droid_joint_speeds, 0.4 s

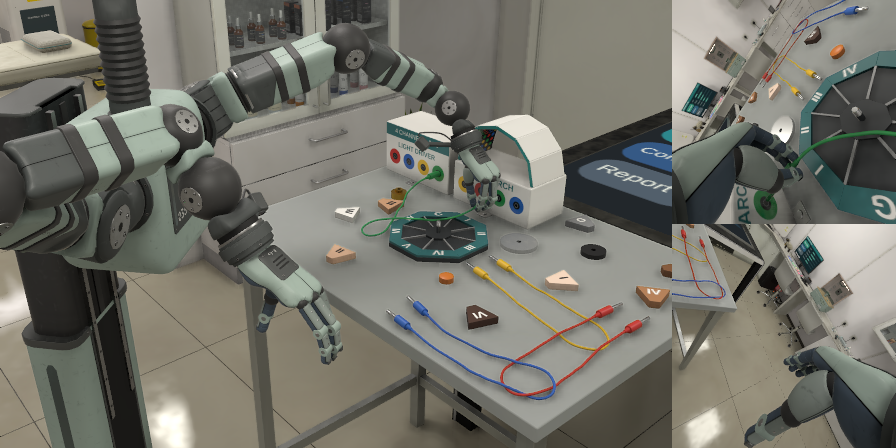R joints 170 61 41 144 80 -2 -2, 377 -303 201, 0 0 -100, 95 -30 0, 81, tips 13 -10 103, 18 89 104, 3 90 105, -11 90 102. L joints 115 27 -29 60 -57 -25 -40, 573 409 52, 1 5 -100, -73 68 3, 7, tips 13 -28 105, 20 -46 106, 6 -49 106, -8 -36 47. Torso joints 709. Base. Camera 579 -1019 718, -19 87 -45, 98 19 -3

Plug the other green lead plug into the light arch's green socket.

[0.00, 0.00, 0.00, 0.00, 0.00, 0.00, 0.00, 0.00, 0.000, 0.000, 0.000, 0.000, 0.000, 0.000, 0.000, 0.000, 0.000, 0.000, 0.000, 0.000, -0.07, 0.06, 0.07, -0.17, 0.00, -0.09, 0.05, 1.00, 0.000, 0.000, 0.000, 0.000, 0.000, 0.000, 0.000, 0.000, 0.000, 0.000, 0.000, 0.000, 0.000, 0.000, 0.000, 0.000]
